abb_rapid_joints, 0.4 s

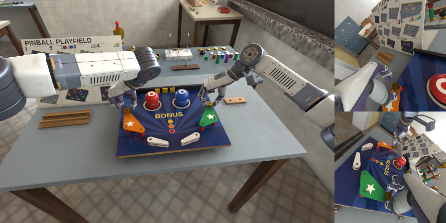R joints 69 47 -60 76 102 -77 -51, 610 -243 894, -2 1 -100, 26 97 1, 17, tips 14 30 124, 25 62 125, 6 62 125, -10 43 56, -22 41 51. L joints 99 12 -104 79 73 -104 130, 609 88 915, 0 0 -100, -41 -91 0, 35, tips 15 -22 124, 23 -72 125, 6 -72 125, -10 -40 66, -21 -39 59. Torso joints 614. Base. Head -7 44. Camera 131 -10 1330, 72 -9 -69, -12 -99 0
T_ROB_R: MoveAbsJ [69.1,46.5,-59.6,75.7,102.0,-77.3,-51.4], vmax, fine, tool0;
T_ROB_R: g_MoveTo 16.5;
T_ROB_R: Set_thumb [14.2,30.4,123.9];
T_ROB_R: Set_index [24.6,61.7,124.9];
T_ROB_R: Set_middle [5.8,62.2,124.6];
T_ROB_R: Set_ring [-10.3,43.0,55.6];
T_ROB_R: Set_little [-21.9,41.4,50.8];
T_ROB_L: MoveAbsJ [99.1,12.0,-104.0,79.3,73.2,-104.5,129.7], vmax, fine, tool0;
T_ROB_L: g_MoveTo 34.7;
T_ROB_L: Set_thumb [15.2,-22.2,124.3];
T_ROB_L: Set_index [23.3,-71.8,125.0];
T_ROB_L: Set_middle [6.1,-72.0,124.8];
T_ROB_L: Set_ring [-9.5,-40.0,66.1];
T_ROB_L: Set_little [-21.2,-38.6,59.2];
Set_torso [614.0];
Set_base [0.0,0.0,0.0];
Set_head [-7.0,43.8];

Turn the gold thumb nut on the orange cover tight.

T_ROB_R: g_MoveTo 1.6;
T_ROB_R: Set_thumb [17.0,49.4,117.9];
T_ROB_R: Set_index [21.8,51.6,121.7];
T_ROB_R: Set_middle [5.6,54.2,121.3];
T_ROB_R: Set_ring [-10.6,42.5,55.9];
T_ROB_R: Set_little [-21.5,41.4,50.9];
T_ROB_L: MoveAbsJ [97.2,12.1,-104.8,79.8,71.3,-102.9,130.8], vmax, fine, tool0;
T_ROB_L: g_MoveTo 35.2;
T_ROB_L: Set_thumb [15.1,-22.2,124.3];
T_ROB_L: Set_middle [6.0,-72.4,124.6];
T_ROB_L: Set_ring [-9.6,-40.0,66.2];
T_ROB_L: Set_little [-20.7,-38.7,58.6];
Set_head [-7.2,43.7];
